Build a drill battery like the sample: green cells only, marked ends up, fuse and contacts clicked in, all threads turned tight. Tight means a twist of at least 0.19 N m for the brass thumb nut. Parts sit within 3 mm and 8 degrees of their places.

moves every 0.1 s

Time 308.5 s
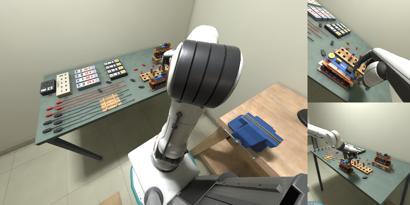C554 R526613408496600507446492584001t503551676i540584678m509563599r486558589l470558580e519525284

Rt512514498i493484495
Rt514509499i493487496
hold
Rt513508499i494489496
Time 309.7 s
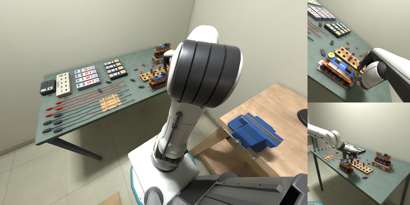C554 R526613408496600507446492584007t519546677i522587679m509563599r486558589l470558580e519525284

Rt502495500i500504500
Rt499497500i503503500
Rt491500500i508500500
Rt485505500i513496500
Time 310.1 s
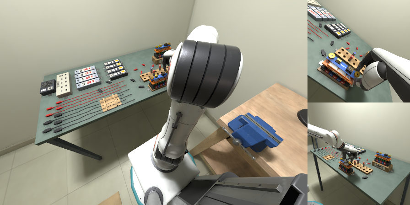C554 R525613407496600507446492584013t518542677i526590679m509563599r486558589l470558580e519525284

Rt485508500i514492500
Rt492509499i509492499
Rt501511499i500490498
Rt510514498i494485496
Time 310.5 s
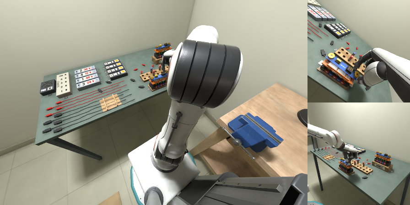C554 R526613408496600507446492584000t504552676i540583678m509563599r486558589l470558580e519525284

Rt512514498i492483495
Rt513509499i495489496
Rt513508499i494490496
Rt514509498
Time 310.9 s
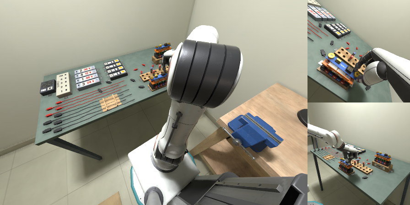C554 R526613408496600507446492584000t508553677i536581679m509563599r486558589l470558580e519525284

Rt514510497i494489495
Rt515511496i494488495
Ri494487494
Rt514514495i494486494
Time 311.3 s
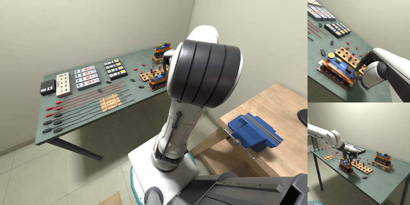C554 R526613408496600507446492584004t513549677i530584679m509563599r486558589l470558580e519525284

Rt513516495
Ri498485495
Rt503498500i498502500
Rt502495500i500504500
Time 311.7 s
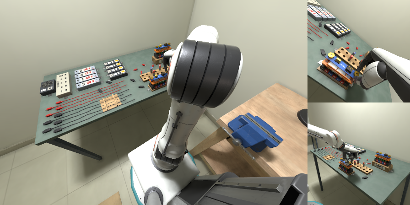C554 R526613408496600507446492584007t520546677i522587678m509563599r486558589l470558580e519525284

Rt500495500i501504500
Rt494498500i506502500
Rt487503500i512498500
Rt485508500i515493500
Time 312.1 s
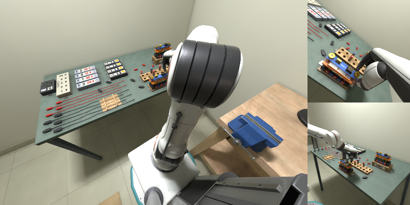C554 R525613407496600507446492584013t514543677i529590678m509563599r486558589l470558580e519525284

Rt489509499i511492499
Rt498510499i503491499
Rt507512499i496487497
Rt511514498i492483495
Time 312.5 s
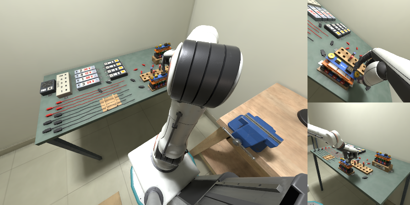C554 R526613408496600507446492584000t505553676i540583679m509563599r486558589l470558580e519525284

Rt513510499i493487496
hold
Rt514509498i495490496
Rt514510497i495489495
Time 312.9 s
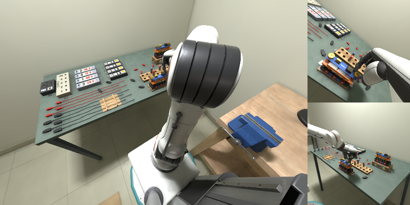C554 R526613408496600507446492584000t508553677i535581679m509563599r486558589l470558580e519525284

Rt515511496i494488495
Rt515512496i494488495
Rt515513496i494487495
Rt514515495i495486494
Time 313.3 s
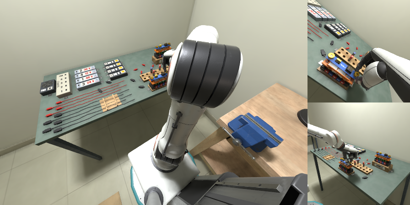C554 R526613408496600507446492584004t513548677i529585679m509563599r486558589l470558580e519525284

Ri497485495
Rt505499500i497501500
Rt502496500i499503500
Rt502495500i500504500
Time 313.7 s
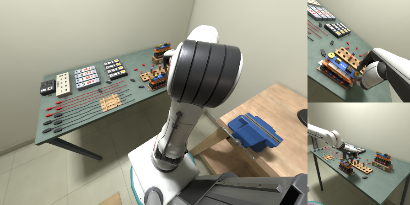C554 R526613408496600507446492584009t520546677i522588679m509563599r486558589l470558580e519525284

Rt498497499i504503499
Rt490501500i510500500
Rt484506500i514495500
Rt485509500i513492500
